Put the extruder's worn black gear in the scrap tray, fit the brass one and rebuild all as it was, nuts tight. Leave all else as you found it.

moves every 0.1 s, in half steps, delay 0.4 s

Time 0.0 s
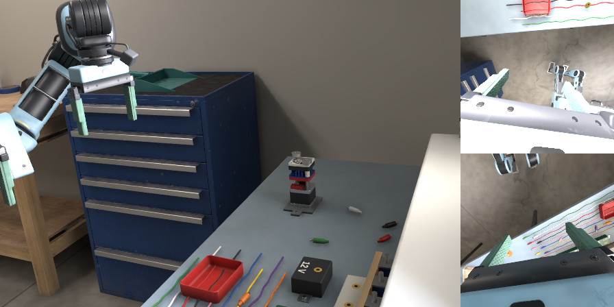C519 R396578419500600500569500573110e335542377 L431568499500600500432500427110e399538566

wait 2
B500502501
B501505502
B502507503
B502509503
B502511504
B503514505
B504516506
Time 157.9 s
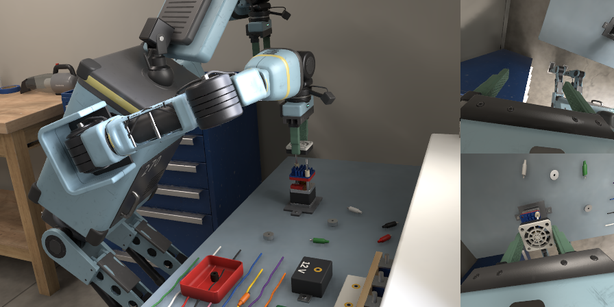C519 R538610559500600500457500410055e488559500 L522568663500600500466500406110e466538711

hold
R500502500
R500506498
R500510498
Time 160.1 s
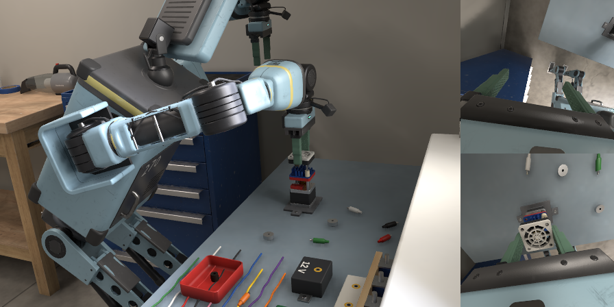C519 R538618561500600500457501410055e489563501 L522568663500600500466500406110e466538711

R496504499
R498506500
R500508500500500502500
R500510500
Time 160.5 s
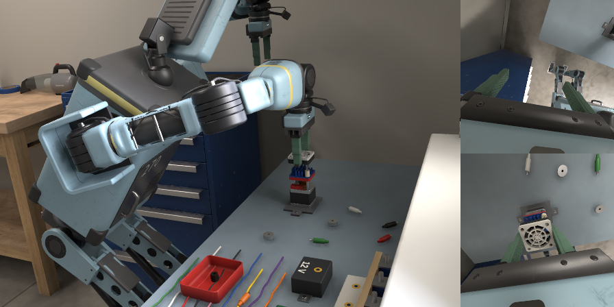C519 R538618561501600500457500410055e489563501 L522568663500600500466500406110e466538711

R500512500
R500512500
R500512500
R498512500
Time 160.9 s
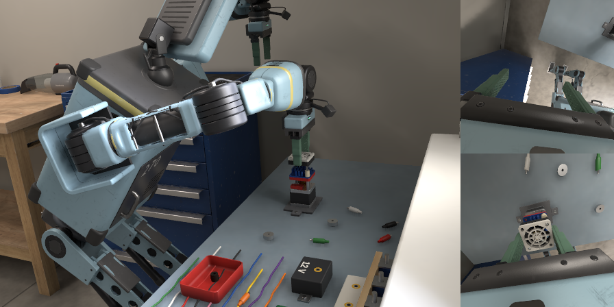C519 R538619561500600499457499410055e489564501 L522568663501600500466500406110e466538711

R498508500
R500504500
hold
hold
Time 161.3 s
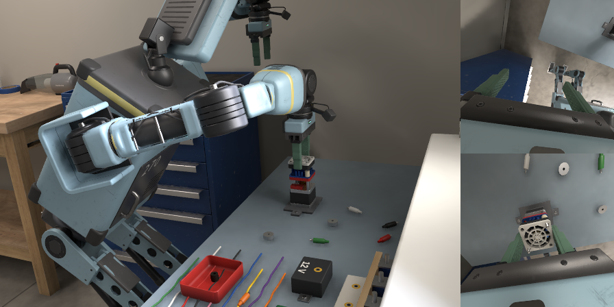C519 R538622561500600499457499410055e490565501 L522568663501600500466500406110e466538711

R500502500500500500515
hold
hold
hold
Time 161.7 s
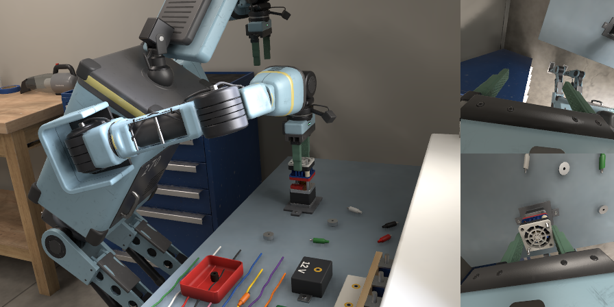C519 R538623561500600499457499410055e490565501 L522568663501600500466500406110e466538711

hold
R500492498
R498482498
R498466500
R500452500500500500466
R509450483500482500500
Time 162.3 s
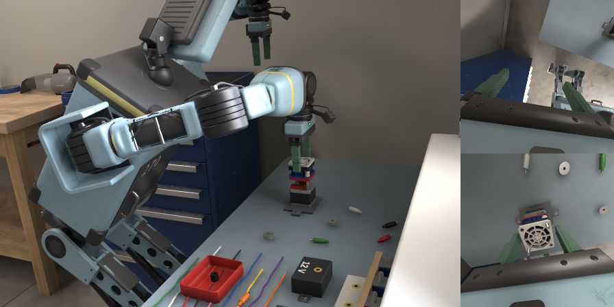C519 R538623561500600499457499410070e490565501 L522568663501600500466500406110e466538711

R517460458500458500500
R527476429502444500500
R536492410502438500500
R539514405500432500500
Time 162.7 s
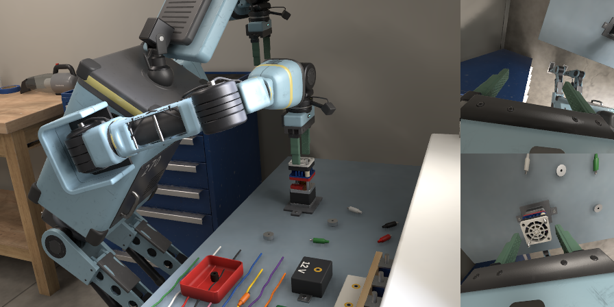C519 R538616561500600499456499410068e489562502 L522568663501600500466500406110e466538711

R536536412500426500500
R528564434500426500500
R518590460500430500500
R510604475500432500500
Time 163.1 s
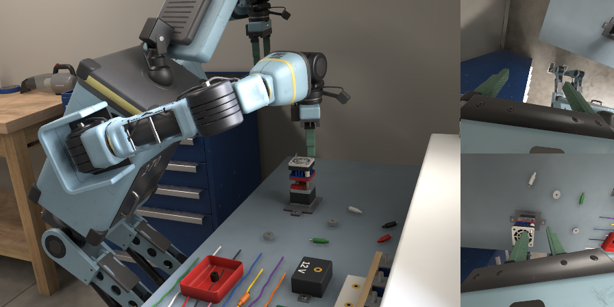C519 R544610547500600500493500400036e487563495 L522568663501600500466500406110e466538711

R507606481500434498500e500548486
R506588485500446498500e501542492
R504564488500462500500e501534496
R503536494500478500500
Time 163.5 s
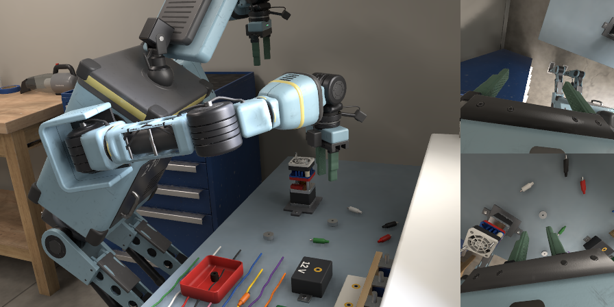C519 R550623532499600500546500411036e486572489 L522568663501600500466500406110e466538711

R502512498
hold
hold
hold
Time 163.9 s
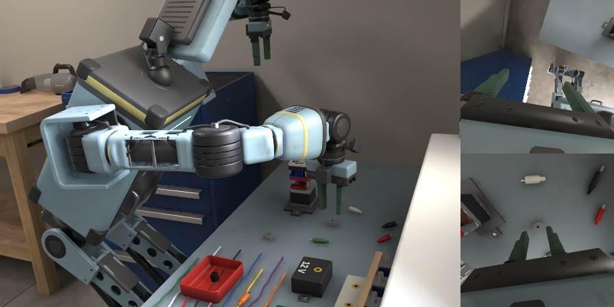C519 R551643528499600500578500437036e487582487 L522568663500600500466500406110e466538711

hold
R500510502
R499522504
R502526502500498500500
R502522500
R500514500
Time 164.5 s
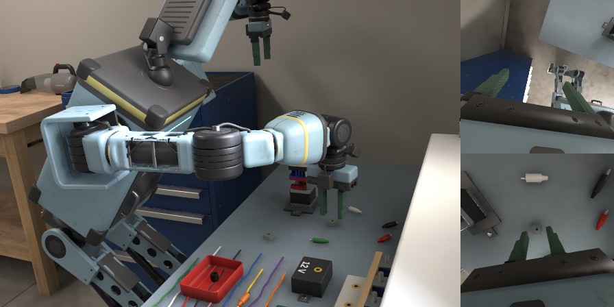C519 R551644528500600500580500440036e487583487 L522568663501600500466500406110e466538711

R498504500500500500483
hold
hold
hold
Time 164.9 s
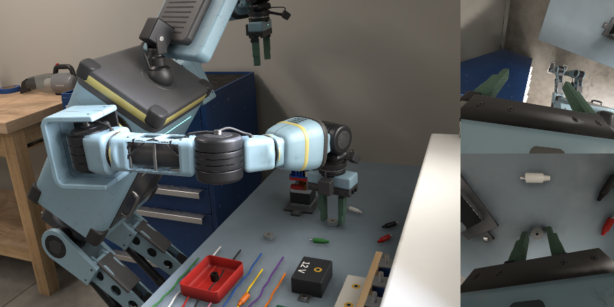C519 R552649528500600500580500440036e487585487 L522568663500600500466500406110e466538711

R500498500
R500482500
R500458500500496500500
R499432504500478500500
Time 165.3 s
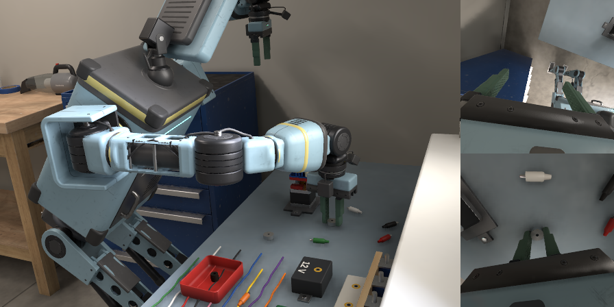C519 R551650528500600500580500440025e487586487 L522568663501600500466500406110e466538711

R499416508500452500500
R494416511500424500500
R494422513500404500500
R494426513500398500500
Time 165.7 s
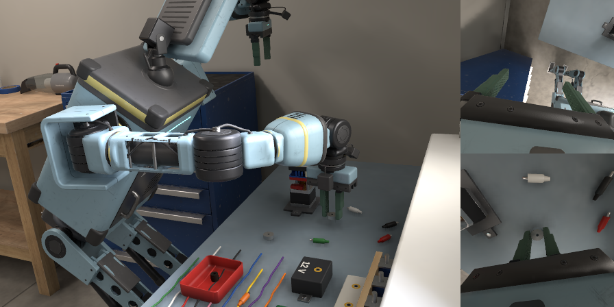C519 R551643528500600500582500443025e487584487 L522568663500600500466500406110e466538711

R494428515500394500500
R493434519500394500500
R490442525500396500500
R484458538500394502500e501476518
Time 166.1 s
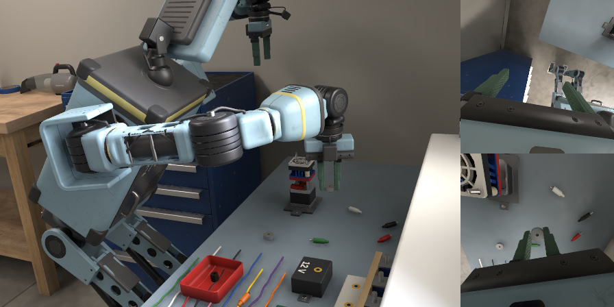C519 R550625531500600500600500500025e486575488 L522568663500600500466500406110e466538711

R478474549500394500500
R475488559500394500500
R474498565500394500500
R477508559500396500500
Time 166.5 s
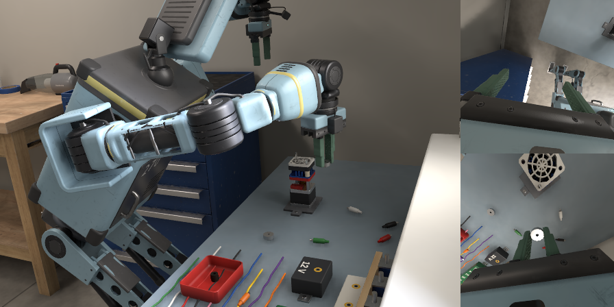C519 R548611536500600500569500572025e487570491 L522568663500600500466500406110e466538711

R481514548500404500500
R488518524500432502500
R497520508500464500500
R500514500500486500500
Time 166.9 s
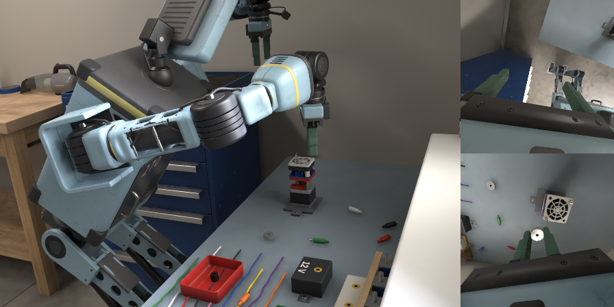C519 R543609549500600500496500600025e488568495 L522568663501600500466500406110e466538711

hold
hold
hold
R502502500
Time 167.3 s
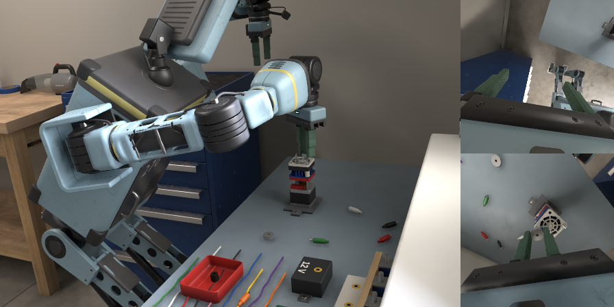C519 R541613554500600500454500589025e490571498 L522568663501600500466500406110e466538711

R502506500
R502510500
R502514500
R500500500
R502498500
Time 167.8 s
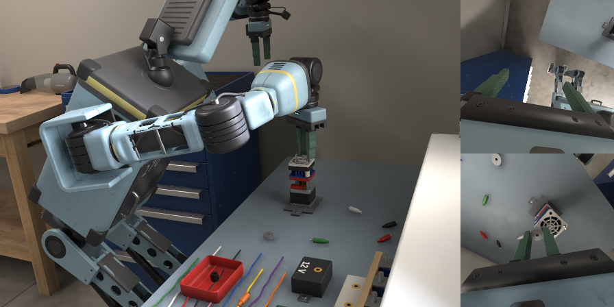C519 R541614554500600499454500589025e490571498 L522568663501600500466500406110e466538711

hold
R500500500
hold
hold
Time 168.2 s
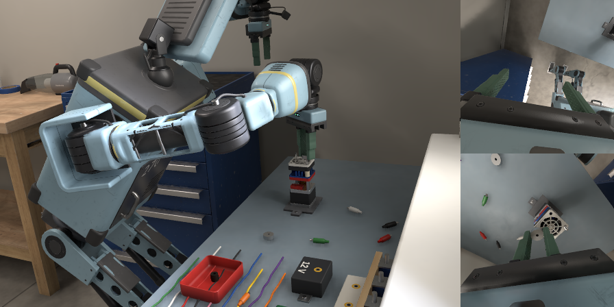C519 R541614554500600499454501589025e490572498 L522568663500600500466500406110e466538711

hold
R500500498502500500500
R500502498
R502502500
R504502503
R502502502
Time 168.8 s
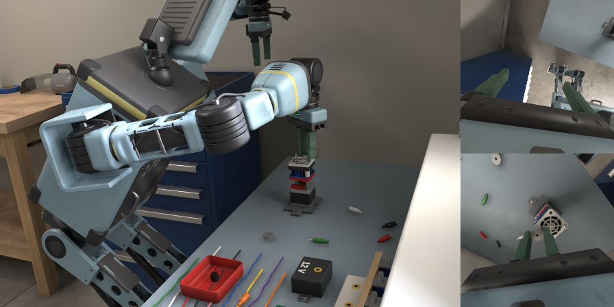C519 R541614554500600500454500589024e490572498 L522568663501600500466500406110e466538711

R496502501
R494502499
R499502494
hold
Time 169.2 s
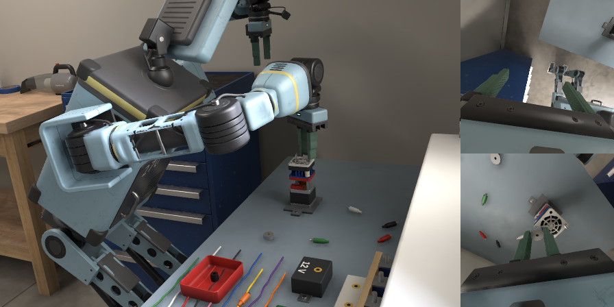C519 R541614554500600500454500589024e490572498 L522568663501600500466500406110e466538711

R502502498
R502506500
R502510500
R502512500
